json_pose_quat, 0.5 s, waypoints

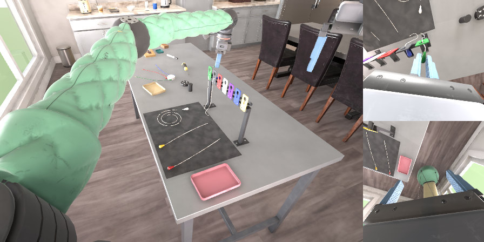R 640 -34 488, 0 0 -100, 0 -100 0, 110. L 1035 407 272, -5 9 -99, 92 38 -1, 12. Camera 140 49 657, 66 42 -62, 54 -84 -1
{"right": {"position": [0.640, -0.034, 0.488], "rotation": [0.001, 1.000, 0.000, -0.001], "gripper": 0.110}, "left": {"position": [1.035, 0.407, 0.272], "rotation": [0.047, -0.555, -0.830, -0.023], "gripper": 0.012}}

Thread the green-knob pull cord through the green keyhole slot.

{"left": {"position": [1.038, 0.412, 0.260], "rotation": [0.122, -0.403, -0.906, -0.043], "gripper": 0.010}}
